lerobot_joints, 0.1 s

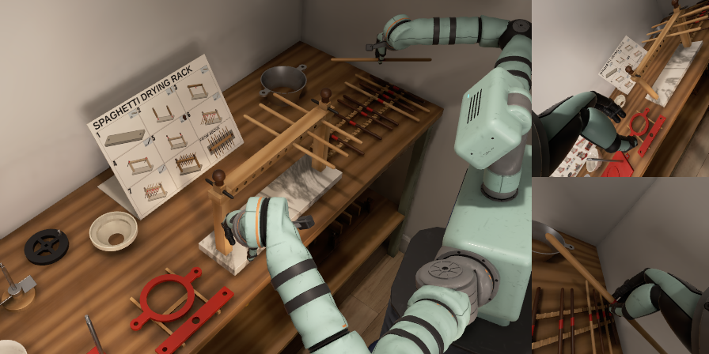R joints 74 109 -68 108 89 -92 115, 456 -566 242, 6 -11 -99, 46 -88 12, 5, tips 12 32 105, 18 50 107, 4 49 107. L joints 79 104 -39 109 140 -90 31, 440 330 386, 0 0 -100, -87 50 0, 35, tips 12 -16 105, 18 -63 105, 4 -63 105. Torso joints 223. Base. Camera 115 905 1250, 30 -63 -72, -90 -44 1
{"right_j1.pos": 74.0, "right_j2.pos": 109.4, "right_j3.pos": -68.4, "right_j4.pos": 107.7, "right_j5.pos": 89.2, "right_j6.pos": -91.6, "right_j7.pos": 114.9, "right_grip.pos": 7, "right_thumb_x.pos": 12.3, "right_thumb_y.pos": 31.7, "right_thumb_z.pos": 105.0, "right_index_x.pos": 18.4, "right_index_y.pos": 49.8, "right_index_z.pos": 106.6, "right_middle_x.pos": 3.5, "right_middle_y.pos": 49.5, "right_middle_z.pos": 106.6, "left_j1.pos": 79.4, "left_j2.pos": 103.6, "left_j3.pos": -38.7, "left_j4.pos": 109.0, "left_j5.pos": 140.2, "left_j6.pos": -89.6, "left_j7.pos": 31.2, "left_grip.pos": 43, "left_thumb_x.pos": 12.2, "left_thumb_y.pos": -15.6, "left_thumb_z.pos": 104.7, "left_index_x.pos": 17.8, "left_index_y.pos": -62.7, "left_index_z.pos": 105.3, "left_middle_x.pos": 3.5, "left_middle_y.pos": -62.9, "left_middle_z.pos": 105.2, "t1.pos": 222.7, "forward.pos": 0.0, "left.pos": 0.0, "turn_left.pos": 0.0}

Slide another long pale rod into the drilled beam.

{"right_j1.pos": 76.5, "right_j2.pos": 112.4, "right_j3.pos": -65.2, "right_j4.pos": 112.3, "right_j5.pos": 93.0, "right_j6.pos": -90.2, "right_j7.pos": 106.7, "right_grip.pos": 0, "right_thumb_x.pos": 12.4, "right_thumb_y.pos": 40.7, "right_thumb_z.pos": 102.1, "right_index_x.pos": 18.3, "right_index_y.pos": 45.5, "right_index_z.pos": 105.4, "right_middle_x.pos": 4.0, "right_middle_y.pos": 44.9, "right_middle_z.pos": 104.9, "left_j1.pos": 79.3, "left_j2.pos": 103.6, "left_j3.pos": -38.7, "left_j4.pos": 109.0, "left_j5.pos": 140.2, "left_j6.pos": -89.5, "left_j7.pos": 31.1, "left_grip.pos": 43, "left_thumb_x.pos": 12.4, "left_thumb_y.pos": -14.8, "left_thumb_z.pos": 104.4, "left_index_x.pos": 18.3, "left_index_y.pos": -63.4, "left_index_z.pos": 105.7, "left_middle_x.pos": 2.9, "left_middle_y.pos": -63.0, "left_middle_z.pos": 105.8, "t1.pos": 222.7, "forward.pos": 0.0, "left.pos": -0.1, "turn_left.pos": 0.0}
